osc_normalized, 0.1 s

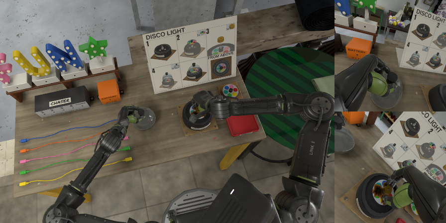R 504 -59 97, 1 1 -100, 97 23 1, 28, tips 15 26 124, 23 68 125, 6 68 125, -10 41 62, -22 40 57. L 543 192 93, 22 -76 -61, -96 -28 0, 10, tips 15 -29 124, 15 -63 126, 6 -45 63, -10 -43 56, -22 -42 51. Base. Camera 81 135 1084, 41 -5 -91, -21 -98 -4

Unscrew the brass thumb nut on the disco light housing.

[0.000, 0.003, 0.000, 0.000, 0.006, -0.312, 0.43, 0.000, 0.000, 0.000, 0.000, 0.000, 0.000, 0.000, 0.000, 0.000, 0.000, 0.000, 0.000, 0.000, 0.000, 0.000, 0.000, 0.000, 0.000, 0.000, 0.000, 0.000, 1.00, 0.000, 0.000, 0.000, 0.000, 0.000, 0.000, 0.000, 0.000, 0.000, 0.000, 0.000, 0.000, 0.000, 0.000, 0.000, 0.000, 0.000, 0.000]
